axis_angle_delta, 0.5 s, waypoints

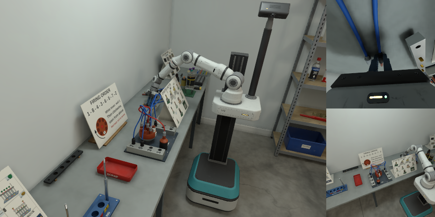R 27 -678 817, 45 -17 -88, 53 84 11, 13. Base. Camera 1761 -61 1716, -86 -24 -45, -30 95 6

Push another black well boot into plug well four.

position: -0.1 -0.3 5.8; rotation: -0.51 0.34 0.79 0.7; gripper: 0.0
base: 0.0 0.0 0.0
